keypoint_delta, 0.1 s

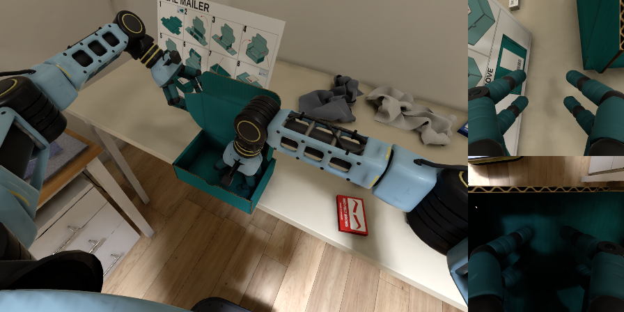R 3 501 323, -18 98 9, -87 -20 45, 29, tips 18 -22 131, 19 23 131, -19 23 131, -19 -22 131. L -110 414 530, 65 74 -16, -48 24 -85, 45, tips 18 31 131, 19 -31 131, -19 -31 131, -19 31 131. Base. Head 20 52. Camera 1303, 0 79 62, 100 0 0

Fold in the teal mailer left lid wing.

R501513499506501497490496505t501490502i500500500m500500500r500488502 L503500479499501497503499504i500500500m500500500r500500500 B500500500
